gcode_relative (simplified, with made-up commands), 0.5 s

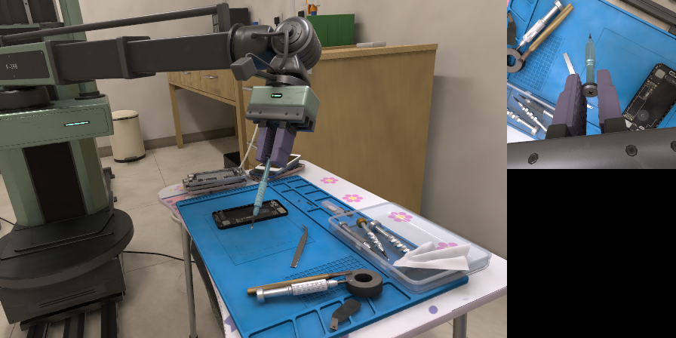R 719 441 148, 31 -43 -85, -81 -59 0, 14. Camera 1170 236 303, -88 34 -33, 38 92 -7

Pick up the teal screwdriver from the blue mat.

G91 G1 X18.5 Y-24.4 Z-24.1 A21.9 B15.1 C2.9 S11.9
